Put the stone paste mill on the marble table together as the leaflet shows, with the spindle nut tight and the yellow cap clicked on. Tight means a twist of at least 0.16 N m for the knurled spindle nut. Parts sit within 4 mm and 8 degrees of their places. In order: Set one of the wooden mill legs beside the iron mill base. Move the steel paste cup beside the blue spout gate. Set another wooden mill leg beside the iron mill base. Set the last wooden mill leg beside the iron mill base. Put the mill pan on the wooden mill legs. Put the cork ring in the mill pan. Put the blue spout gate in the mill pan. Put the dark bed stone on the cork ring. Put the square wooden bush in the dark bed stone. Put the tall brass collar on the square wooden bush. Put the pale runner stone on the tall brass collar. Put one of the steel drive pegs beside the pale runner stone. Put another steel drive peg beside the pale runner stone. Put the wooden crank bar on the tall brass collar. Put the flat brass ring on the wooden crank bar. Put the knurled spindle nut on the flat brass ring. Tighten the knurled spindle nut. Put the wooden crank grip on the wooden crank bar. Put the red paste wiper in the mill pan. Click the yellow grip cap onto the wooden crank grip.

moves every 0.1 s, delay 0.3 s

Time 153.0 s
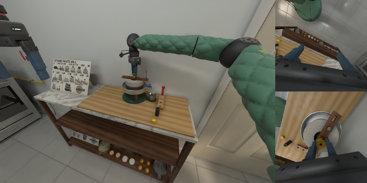C530 R493560413500600500471500596030e602511348 L419525312500600500400500506110e314517262

R500500499500537500500
R500500499500537500500
R500500499500536500500
R500499500500537500500
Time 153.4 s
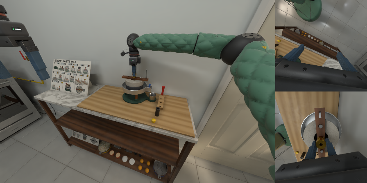C530 R493560413501600500520500598030e601509347 L419525312500600500400500506110e314517262

R500499500500538499500
R501500499500535499500
R501500499500522500500
hold
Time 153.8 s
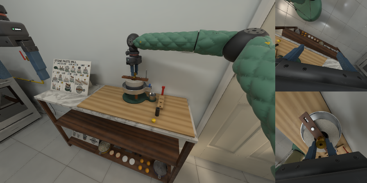C530 R493560413500600499569500572030e601505346 L419525312500600500400500506110e314517262

hold
hold
R501498499500500500500
hold
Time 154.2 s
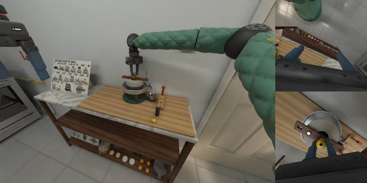C530 R493560412501600499589500545030e600503345 L419525312500600500400500506110e314517262

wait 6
R501498499500500500511
hold
hold
hold
R501499498500495500500
R501500499500476500500
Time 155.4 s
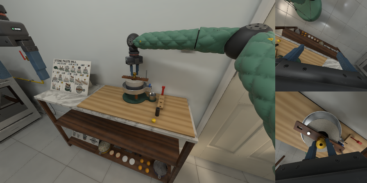C530 R493560412500600499589500545032e600503345 L419525311500600500400500506110e314517262

R501500500500457501500
R501500500500449501500
R501499499500446501500e497517508
R500498498500446501500
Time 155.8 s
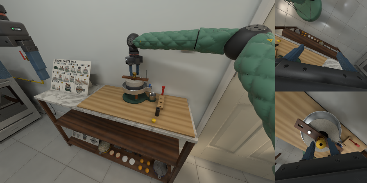C530 R493560412501600499581500559041e601504345 L419525311500600500400500506110e315517262

R500499498500447500500
R501499499500447500500
R501499499500446501500e495517508
R501499499499446501500
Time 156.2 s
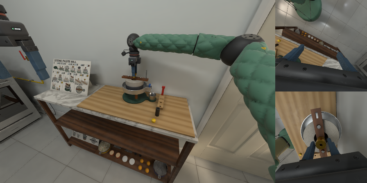C530 R493560412500600499504501600041e602513348 L419525311500600500400500506110e314517262

R501498499499447500500
R501499499500447500500e494513506
R500498499500446501500
R501499498500445501500
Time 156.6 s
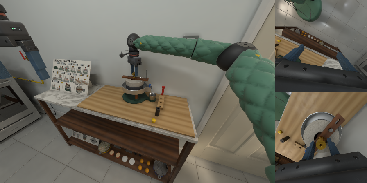C530 R493560412500600499436501577041e602517350 L419525311500600500400500506110e314517262

R501499499500447501500
R501498499500446500500e494511505
R501499499500449500500
R501498498499468500500
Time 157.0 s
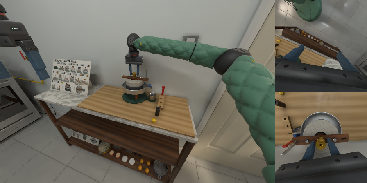C530 R493560412500600499400500496041e603524352 L419525311500600500400500506110e315517262

hold
R501499499500499500500
R501499499501500500460
hold
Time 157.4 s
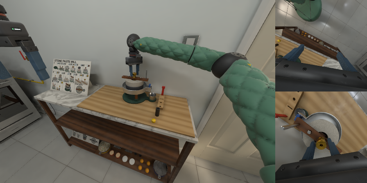C530 R493560412501600499419500442041e602526352 L419525311500600500400500506110e314517262

hold
hold
R501498499500504500500
R501498499500523500500
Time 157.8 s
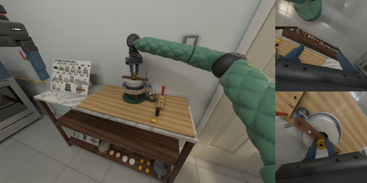C530 R493560412501600499420500441031e602526352 L419525311500600500400500506110e314517262

R501498499500544500500e495493500
R501498499500553500500
R501498499500554499500
R501498499501554499500
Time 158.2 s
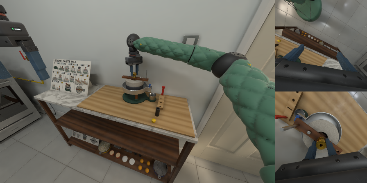C530 R493560412501600499412500453031e602526352 L419525311500600500400500506110e314517262

R501498499501554499500e494490499
R501498499500554499500
R501498499500554499500
R502498499500554499500e493489499
